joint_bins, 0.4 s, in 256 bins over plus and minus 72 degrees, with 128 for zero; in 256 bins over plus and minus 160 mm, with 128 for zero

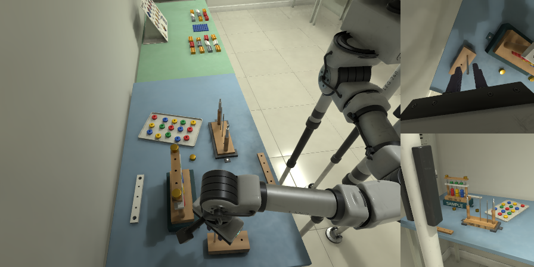R joints -85 87 85 97 92 95 126, 664 311 938, 0 -1 -100, 66 -75 1, 26. Torso joints 668. Base. Camera 706 490 1521, -5 -66 -75, -99 12 -4

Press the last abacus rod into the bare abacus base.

128 126 131 128 131 125 128 61 129 128 128 128
